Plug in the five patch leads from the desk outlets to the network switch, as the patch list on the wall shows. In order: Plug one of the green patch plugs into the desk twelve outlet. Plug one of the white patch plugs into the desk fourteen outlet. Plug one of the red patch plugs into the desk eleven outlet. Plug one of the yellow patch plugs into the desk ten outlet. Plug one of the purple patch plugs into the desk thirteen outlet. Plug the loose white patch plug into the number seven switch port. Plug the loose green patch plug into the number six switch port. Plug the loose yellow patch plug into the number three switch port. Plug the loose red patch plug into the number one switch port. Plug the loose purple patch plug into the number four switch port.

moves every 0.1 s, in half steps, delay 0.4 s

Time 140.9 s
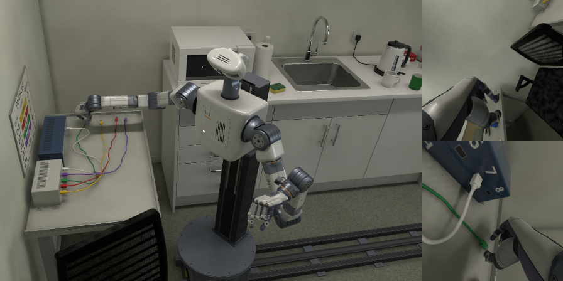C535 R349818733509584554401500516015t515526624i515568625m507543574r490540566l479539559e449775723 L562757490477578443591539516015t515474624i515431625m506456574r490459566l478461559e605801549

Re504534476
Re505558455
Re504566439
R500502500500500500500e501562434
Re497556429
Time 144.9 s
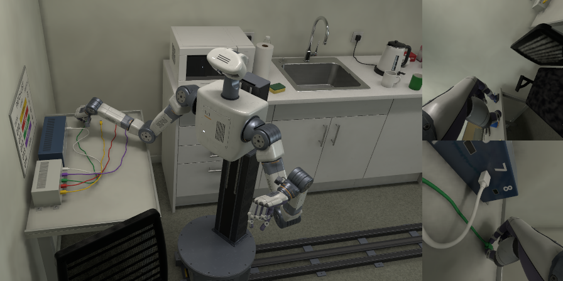C535 R349822732508584553401500516004t515532624i516557625m507544574r490540565l478539559e445799683 L562757490477578443591539516015t515474624i515431625m506456574r490459566l478461559e605801549

R500488497500496500500m500500497r500500497l500500498
R500472494500492500500m500500497r500500497l500500498
R500456494500482500500
R501454493499470499500t504521492m500500497r500501497l500501498
R503454494499462499500
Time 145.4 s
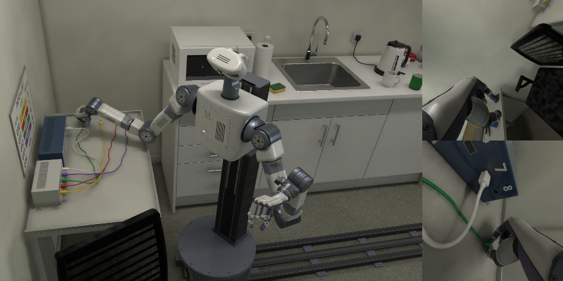C535 R349822732508584553401500516002t515534623i518557625m507544569r490540561l479540555e445799683 L562757490477578443591539516015t515474624i515431625m506456574r490459566l478461559e605801549

R504454493497460500500
R504456490499460501500m500501498r499501499l500501499
R504454487500458500500
R504460482499460499500
R505462477499460499500r500502499
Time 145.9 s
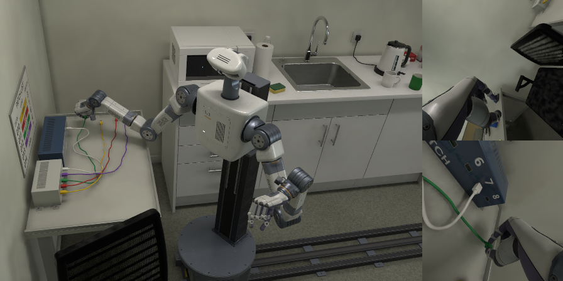C535 R348812731497584554400500494002t515534623i518557625m507544565r490541557l479541552e447799687 L562757490477578443591539516015t515474624i515431625m506456574r490459566l478461559e605801549

R508468472497460500500
R508472466499458501500e503496514
R508478463499460501500
R510484462499460499500
R510488459499460499500
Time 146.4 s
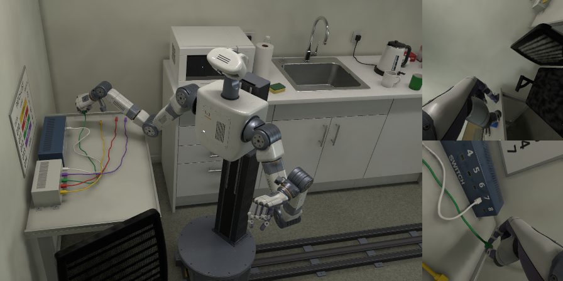C535 R349801726479585549409500460002t515534623i518557625m507545563r490542556l478542551e449797695 L562757490477578443591539516015t515474624i515431625m506456574r490459566l478461559e605801549

R511492457499460499500
R511496457499460499500
R511496457499458499500
R508494458497460500500t505522492
R508494458497460500500
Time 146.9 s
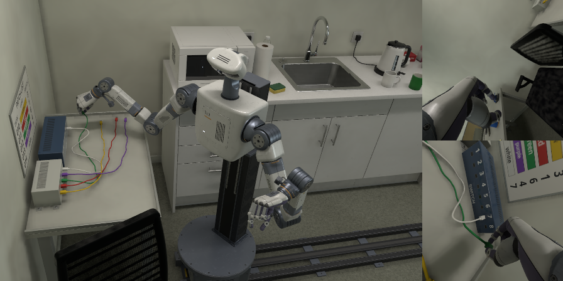C535 R351797716463585538428500430002t515534623i518557625m507545563r490543556l478542551e450797699 L562757490477578443591539516015t515474624i515431625m506456574r490459566l478461559e605801549

R508496458499460499500
R507498459500458500500
R504504459499460499500
R500512460499460499500e483490497
R495520465499460499500
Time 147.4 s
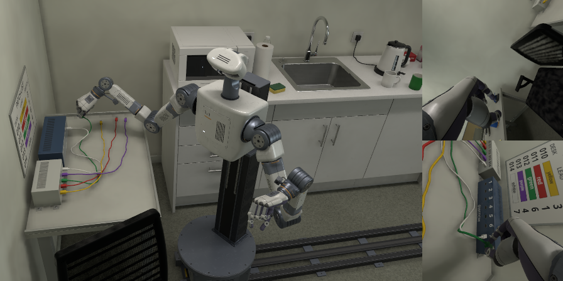C535 R352796706453585524453499412002t516534624i518557625m507545563r490543556l478542551e450795701 L562757490477578443591539516015t515474624i515431625m506456574r490459566l478461559e605801549

R490528470497458500500
R484534482499460501500
R479538490500460500500
R477544495500464500500
R473548496499472499500
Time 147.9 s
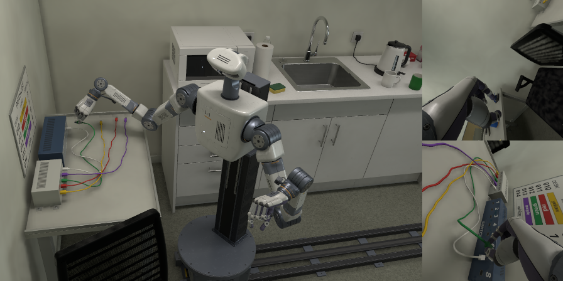C535 R353798694448586504491499400002t517534624i518557625m507545563r490543556l478542551e447792702 L562757490477578443591539516015t515474624i515431625m506456574r490459566l478461559e605801549

R472542495499482499500
R472528495
R482514496
hold
hold
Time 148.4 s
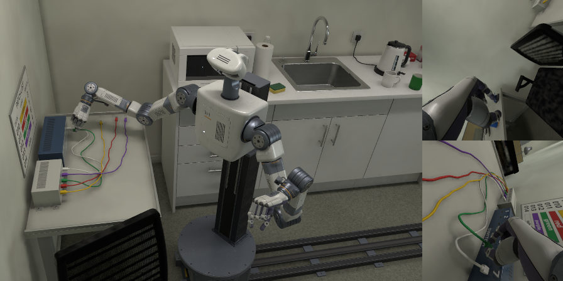C535 R347809691450586488521498402002t516534624i518557625m507545563r490543556l478542551e439785703 L562757490477578443591539516015t515474624i515431625m506456574r490459566l478461559e605801549

hold
hold
R497500497501502504500
R494500497501504507500
R491500497501504507500
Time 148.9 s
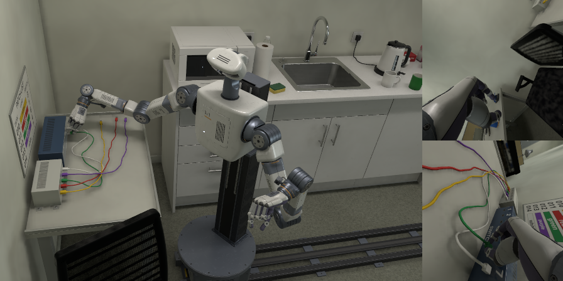C535 R344811691450586487522498403002t516534624i518557625m507545563r490543556l478542551e436782702 L562757490477578443591539516015t515474624i515431625m506456574r490459566l478461559e605801549

R491500497
R491500497
R493500499
R493500499
R493500499
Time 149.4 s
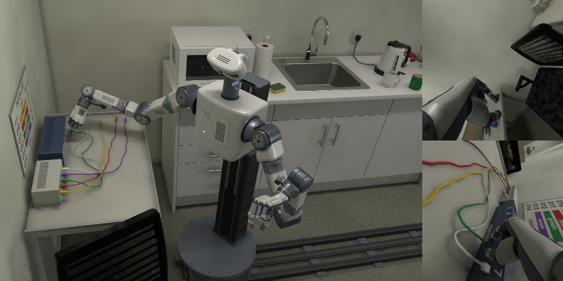C535 R342811690447584489520500402002t516534624i518557625m507545563r490543556l478542551e437783702 L562757490477578443591539516015t515474624i515431625m506456574r490459566l478461559e605801549

R490500499
R487500499
R487502499
R487502499
R500502500500500500500
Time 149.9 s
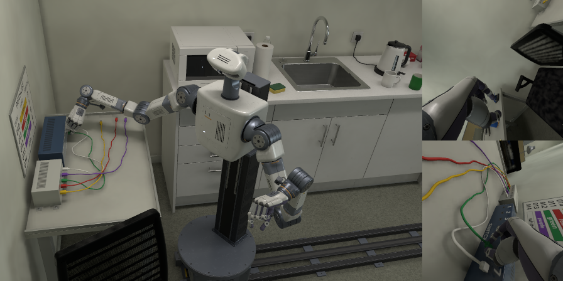C535 R341811690447584489520500402002t517534624i518557625m507545563r490543556l478542551e435782701 L562757490477578443591539516015t515474624i515431625m506456574r490459566l478461559e605801549

hold
R500504500
hold
hold
hold
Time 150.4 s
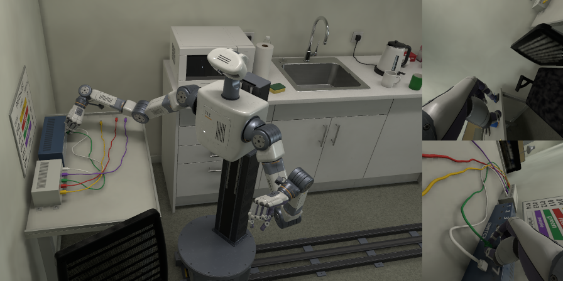C535 R340811690447584489520500402002t517534624i518557625m507545563r490543556l478542551e434781701 L562757490477578443591539516015t515474624i515431625m506456574r490459566l478461559e605801549

R499500499t502520493i502480492
Rt501509497i500491497
Rt500499500i500501500
Rt500497500i500502500
Rt500496500i500504500
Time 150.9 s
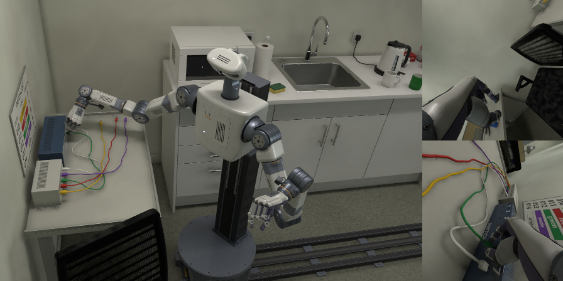C535 R340811690447584489520500402002t517534624i518557625m507545563r490543556l478542551e434781701 L562757490477578443591539516015t515474624i515431625m506456574r490459566l478461559e605801549

Rt500496500i500504500
hold
Rt499499500i499503500m500499504r500498504l500499502
Ri498503500m500498507r500499503l501497503
R504502501501498501500t498500500m500498508r500498507l501498505
